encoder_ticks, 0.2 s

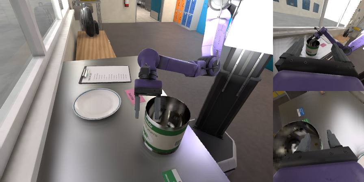R joints 26 -12 -141 96 -14 105 -96, 609 -338 898, 68 35 -65, 46 -89 0, 57. L joints 116 41 43 93 55 -62 77, 541 46 1115, 2 -100 -7, -100 -2 5, 94. Torso joints 785. Camera 932 -225 1257, -72 -35 -60, -47 88 5
2344,1906,445,3144,1886,3243,956,57,3365,2515,2540,3111,2671,1340,2919,94,785

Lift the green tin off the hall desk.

2344,1904,448,3139,1888,3236,955,57,3365,2515,2540,3112,2671,1340,2919,94,785
